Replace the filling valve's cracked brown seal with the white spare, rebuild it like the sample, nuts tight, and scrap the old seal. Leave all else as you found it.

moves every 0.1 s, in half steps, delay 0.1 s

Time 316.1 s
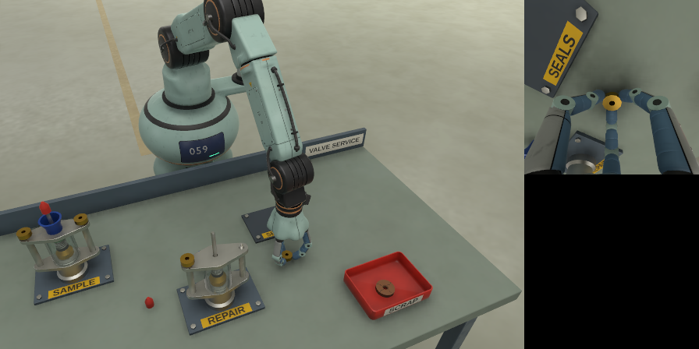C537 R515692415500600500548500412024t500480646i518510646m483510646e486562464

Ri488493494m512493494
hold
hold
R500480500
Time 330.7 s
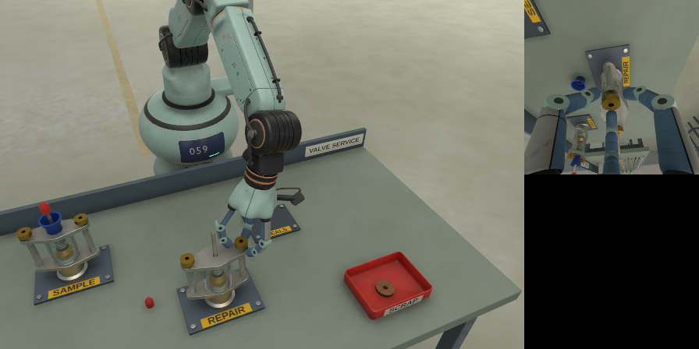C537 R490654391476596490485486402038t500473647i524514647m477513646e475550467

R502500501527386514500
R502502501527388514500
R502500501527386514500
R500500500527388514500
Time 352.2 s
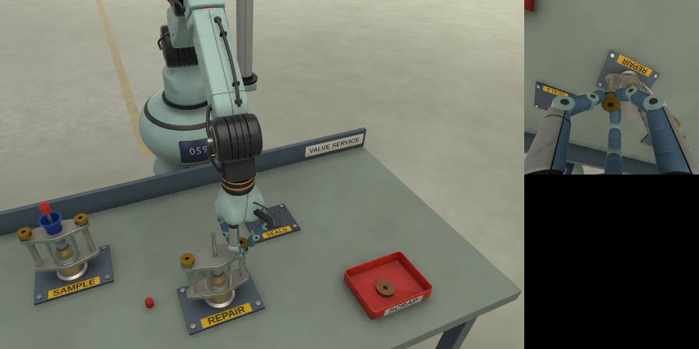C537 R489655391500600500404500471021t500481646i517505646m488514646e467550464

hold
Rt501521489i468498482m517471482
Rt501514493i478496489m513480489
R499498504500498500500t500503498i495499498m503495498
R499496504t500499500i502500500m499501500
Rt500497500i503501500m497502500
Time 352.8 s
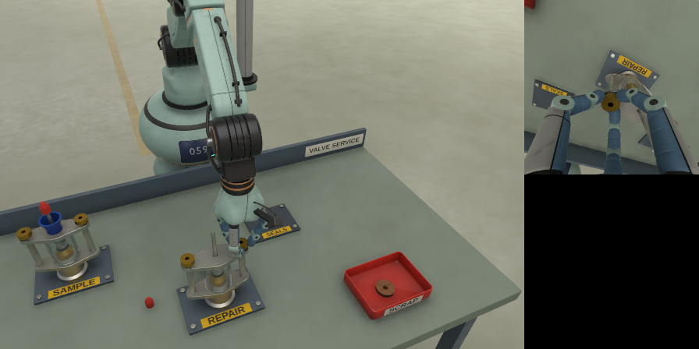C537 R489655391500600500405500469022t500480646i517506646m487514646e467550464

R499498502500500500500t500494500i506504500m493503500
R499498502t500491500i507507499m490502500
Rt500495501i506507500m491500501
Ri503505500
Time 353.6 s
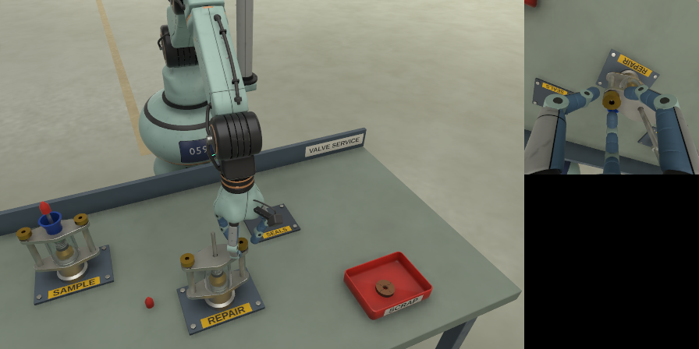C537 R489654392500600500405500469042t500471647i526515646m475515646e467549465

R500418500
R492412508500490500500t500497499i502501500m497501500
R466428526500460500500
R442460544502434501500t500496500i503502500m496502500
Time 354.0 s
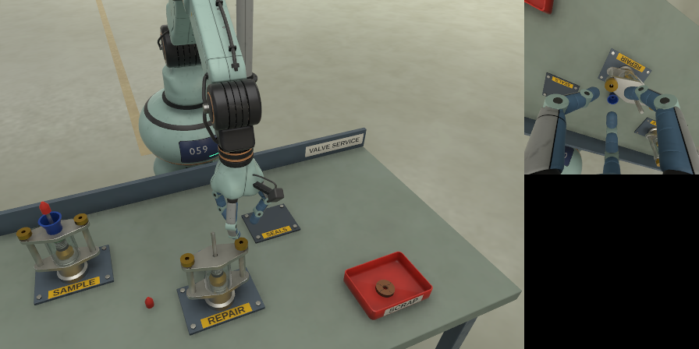C537 R489638392500600500406500466043t500471647i526515646m475515646e465542470

R431504554502424501500
R434544551499424502500t500497500i503502500m497502500
R448576540499422502500
R463594529501422502500t500497500i503502500m498501500
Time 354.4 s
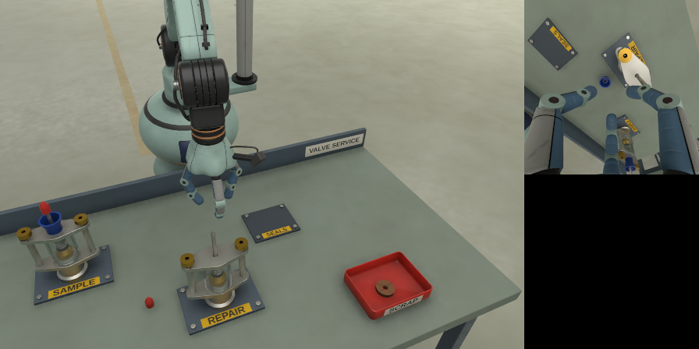C537 R475637403500600499436500423051t500467647i529517646m471517647e459533478

R471604523501420502500
R474604520500422500500t500497500i502501500m498501500
R477606517500422500500
R482600514499428502500
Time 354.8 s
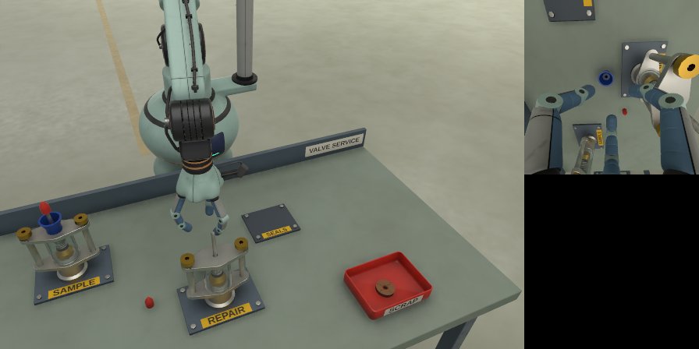C537 R468659408500600500490500401057t500464647i532518646m469518647e457537472

R490582508499440502500
R495558503500456500500
R499528502500478500500
R499508502
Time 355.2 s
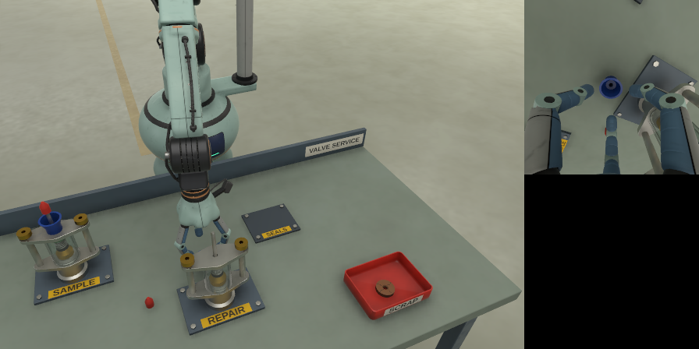C537 R466677410500600501535501406059t500462646i532519646m468519647e458546464

hold
R500500500
hold
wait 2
R498518499
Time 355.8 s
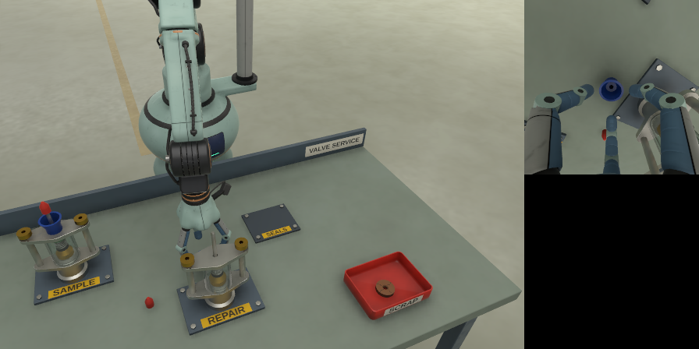C537 R466678411500600500537500407059t500462646i532519646m468519647e458547464

R499536498t500505500i496498500m504498500
R499540498
R499532498m504498500
R500530500t500502499i497498499m504498499
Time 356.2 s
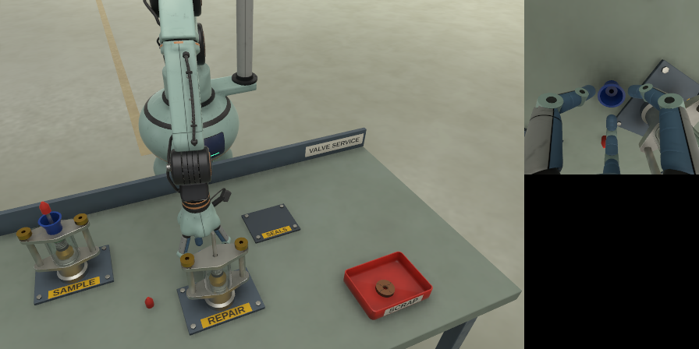C537 R465684410500600501537501407053t500466646i530517646m470517647e458551461

R500530500t500506499i493496498m508495498
R500526500t500501500i498499500m502499500
R500522500t500504499i495497499m505497499
R500514500t500498501i503502501m496502501
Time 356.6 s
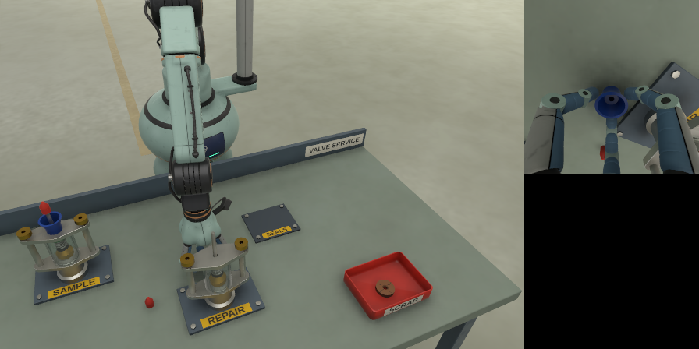C537 R465690410500600500537500407042t500470646i525514645m476514645e458555458

Rt500498501
hold
Rt500511501i491495501m509495501
Rt500512500i491495501
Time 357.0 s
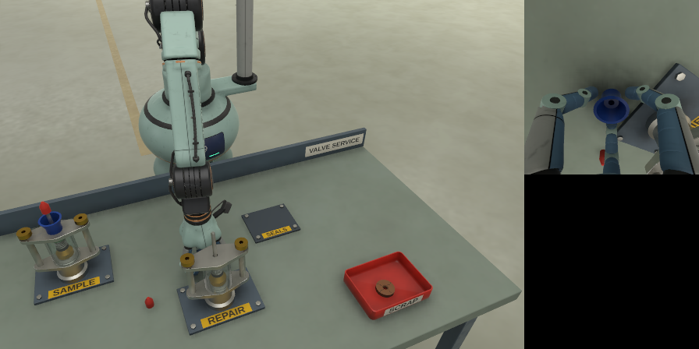C537 R465692410500600500537500407047t500469647i527516646m473516646e459556458

Rt500512500i490494500m511494500
hold
Rt500503499i496497498m504497498
Rt500506496i492495495m508495495
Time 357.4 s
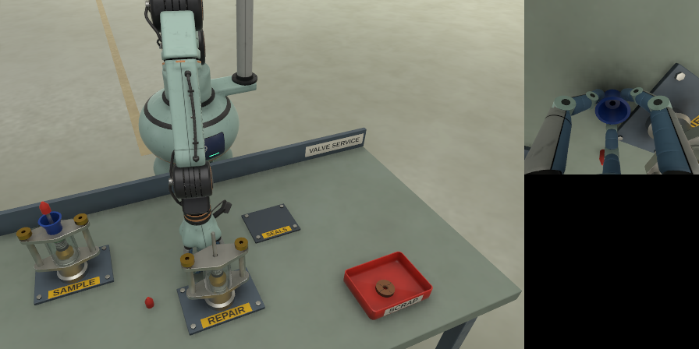C537 R465691410500600500537500407029t500479648i520512648m481511648e459556458

Rt500510495i487492493m512493493
Ri488493494
Rt500509496
hold
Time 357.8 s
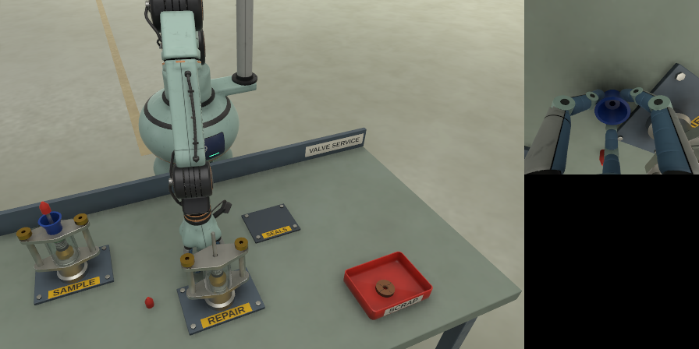C537 R465692410500600500537500407027t500480647i520511646m481510647e459556458

hold
R500480500
R500458500
R501430498
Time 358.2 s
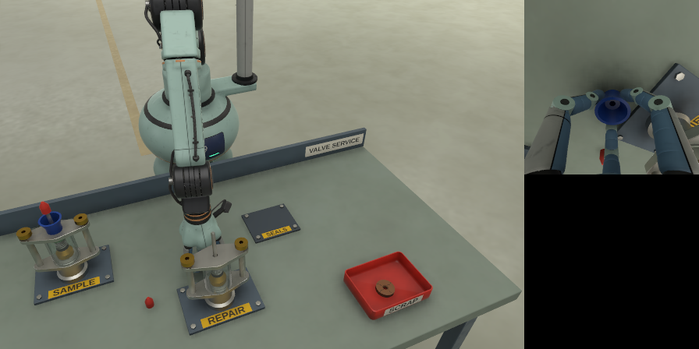C537 R465690410500600500537500407027t500480647i520511646m481510646e458555458

R504410495
R505400489
R508402486
R509400482
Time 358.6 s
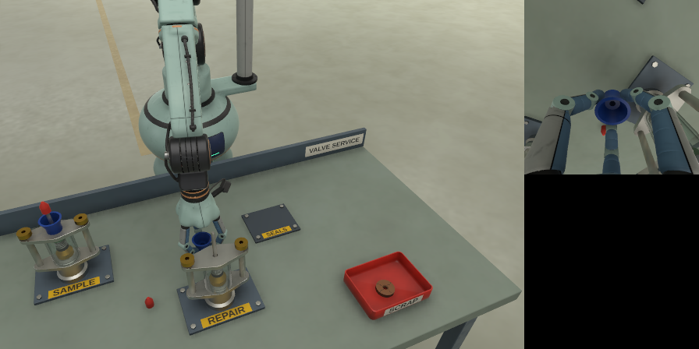C537 R466672409500600500537500407027t500480646i520511646m481510646e457544466

R510402480
R510402478
R510404478
R514408471
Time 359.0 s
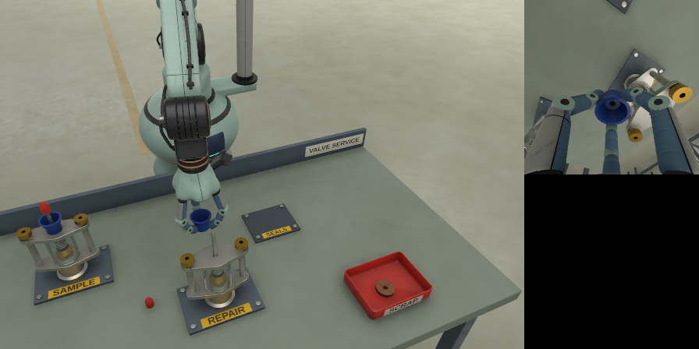C537 R468651404500600500537500407027t500480646i520511646m481510646e457536474

R519416460
R526444441
R533476426
R527510439m512495495
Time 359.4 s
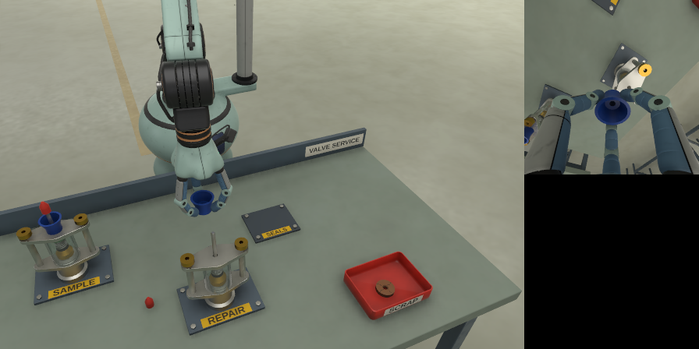C537 R472633395500600500537500407027t500480646i520511646m481510646e457536474

R516532465
R508524486
hold
R500500500
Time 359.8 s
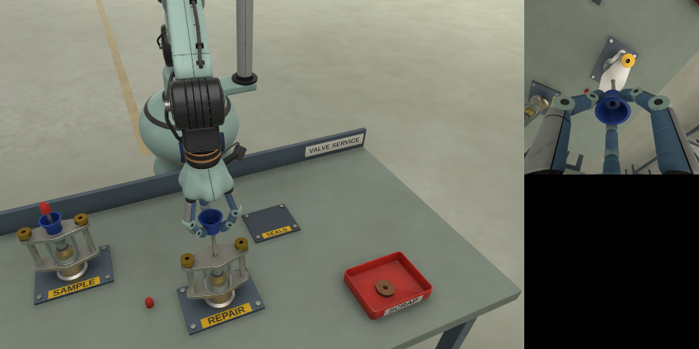C537 R476637386500600501537501407027t500480646i520511646m482511647e460544466

hold
R500502500
R500504500
R500508500
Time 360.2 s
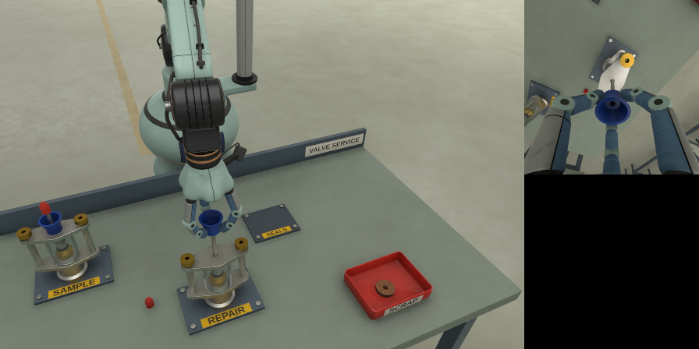C537 R476637386500600500537500407027t500480646i520511646m482511647e460544466

R501514498
R501520498
R500536500
R500550500
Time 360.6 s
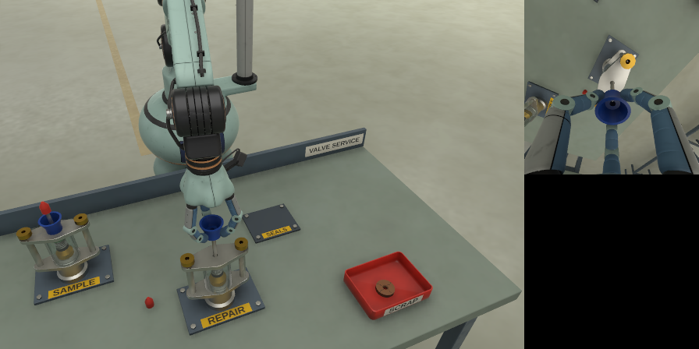C537 R476641386500600500537500407027t500480646i520511646m482511647e460545465

R500556500
R500554500
R500540500
R500526500t500507497i491495496m508496496
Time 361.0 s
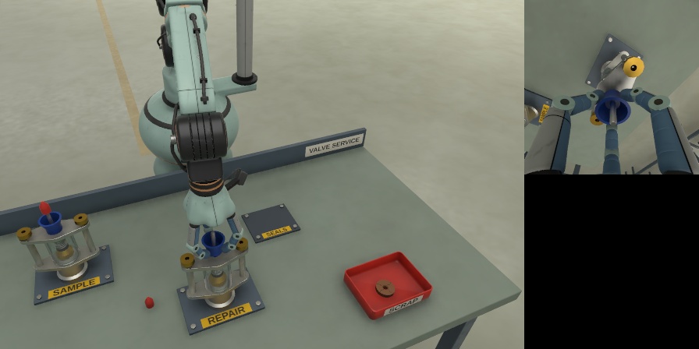C537 R476652386500600500537501407027t500480646i520511646m482511647e461550462

R500512500t500502499i497498499m503499499
Rt500499500i501500500m499500500
Rt500497500i503501500m497501500
Rt500495500i504502500m496502500
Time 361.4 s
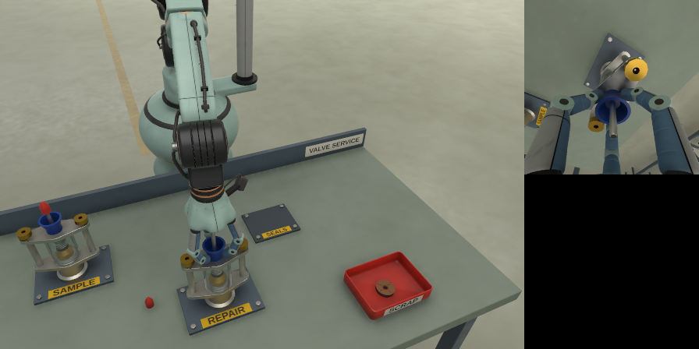C537 R476655386500600500537500407030t500478647i521512647m480512647e461551461

Rt500492500i506504500m494503500
Rt500494500i503502500m496503500
Rt500497500i501501500
hold
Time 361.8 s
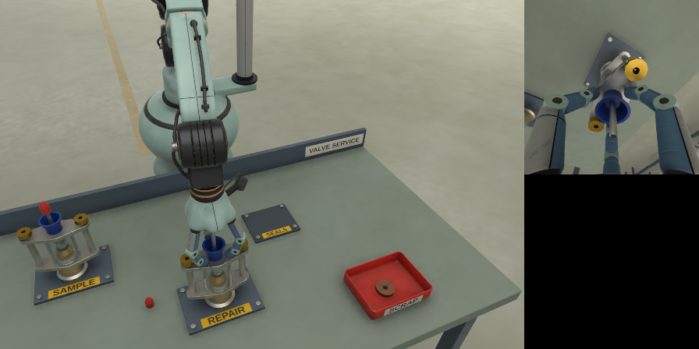C537 R476654386500600500537500407043t500471647i526515647m475515647e461551461

hold
R500496500t500496500i504502500m496502500
R500492500t500494500i505503500m495503500
R500490500t500494500i505503500m495503500
R500490500
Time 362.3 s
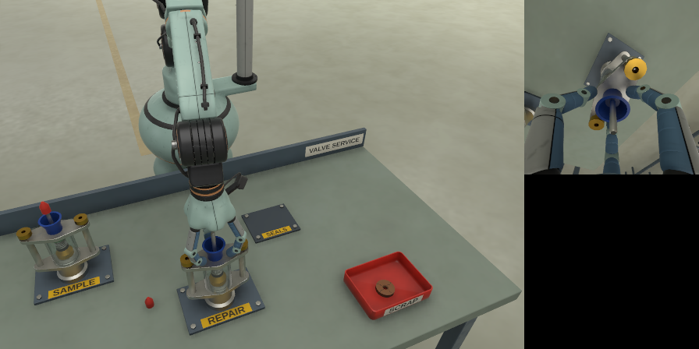C537 R476653386500600500537500407051t500466647i529517647m471517647e461551462

R500492500
R500490500m499500500
R500476500
R500460500
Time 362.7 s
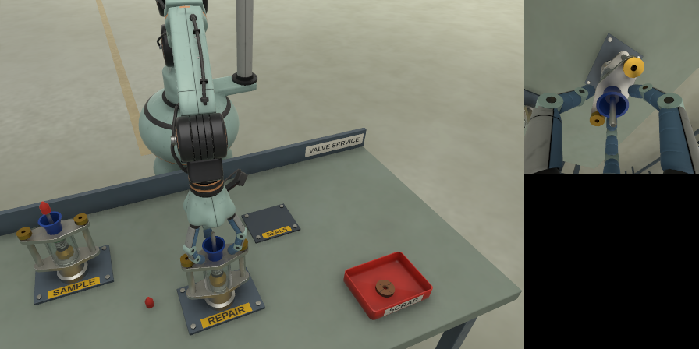C537 R476651386500600500537500407056t500464647i531518647m469518647e461550462

R500438500
R494422500t500501500i499499500m501499500
R468430497t500504499i495497499m505497499
R438448493t500505500i495497500m504498500
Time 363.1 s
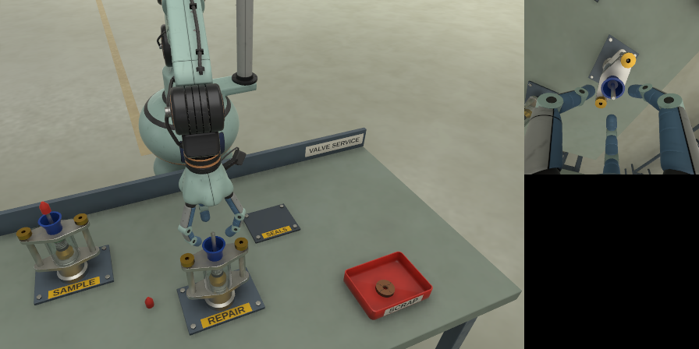C537 R475637386500600500537500407055t500465647i531518647m470517647e460545466

R413478491t500503499i496498499m504498499
R403508490t500506499i493496498m507496498
R409538490t500501500i499499500m501499500
R422562489t500503500i496498499m504498499
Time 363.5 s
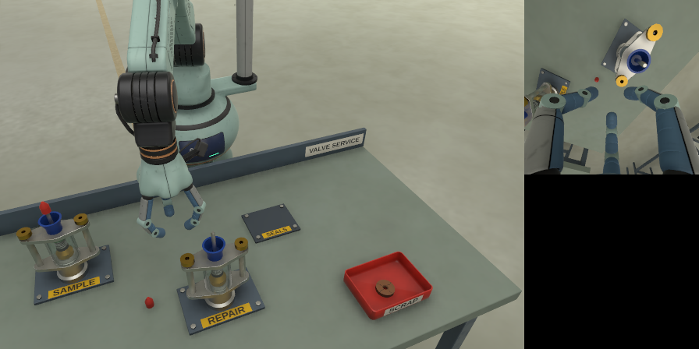C537 R456634384500600500537500407041t500471646i524514645m476514645e452542467

R442580493t500499501i501501501m499501501
R457592497t500503499i496498499m504498499
R466596497t500503501i498499501m502499501
R466600495t500502500i498499500m502499500
